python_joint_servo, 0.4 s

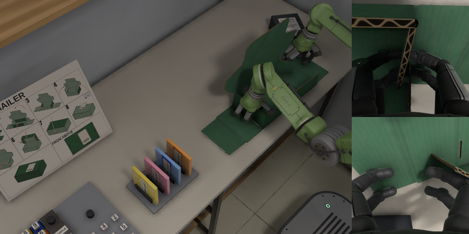R joints 7 8 37 49 44 -110 -43, 574 -220 15, 9 15 -98, 30 94 17, 48, tips 19 -32 130, 18 32 131, -18 32 130, -18 -32 131. L joints -9 0 29 71 37 -114 -44, 529 127 8, 13 -1 -99, 1 100 -1, 0, tips 19 -5 135, 18 -19 135, -18 -7 134, -18 7 135. Torso joints 747. Base. Camera 23 961 1237, 44 -41 -80, -68 -73 0
right.servo_j([0.125, 0.138, 0.652, 0.861, 0.776, -1.917, -0.757])
right.gripper.move(0.048)
right.move_thumb(0.019, -0.032, 0.130)
right.move_index(0.018, 0.032, 0.131)
right.move_middle(-0.018, 0.032, 0.130)
right.move_ring(-0.018, -0.032, 0.131)
left.servo_j([-0.160, 0.005, 0.507, 1.244, 0.643, -1.982, -0.772])
left.gripper.move(0.000)
left.move_thumb(0.019, -0.005, 0.135)
left.move_index(0.018, -0.019, 0.135)
left.move_middle(-0.018, -0.007, 0.134)
left.move_ring(-0.018, 0.007, 0.135)
torso.move(0.747)
base.move(0.000, 0.000, 0.000)

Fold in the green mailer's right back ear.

right.servo_j([-0.094, -0.016, 0.713, 1.018, 0.631, -1.923, -0.823])
right.gripper.move(0.049)
right.move_index(0.018, 0.033, 0.130)
right.move_middle(-0.018, 0.031, 0.131)
right.move_ring(-0.018, -0.033, 0.131)
left.servo_j([-0.168, 0.010, 0.476, 1.228, 0.605, -1.933, -0.782])
left.move_thumb(0.020, -0.020, 0.125)
left.move_index(0.018, -0.001, 0.131)
left.move_middle(-0.018, 0.004, 0.129)
left.move_ring(-0.018, -0.005, 0.129)
torso.move(0.746)
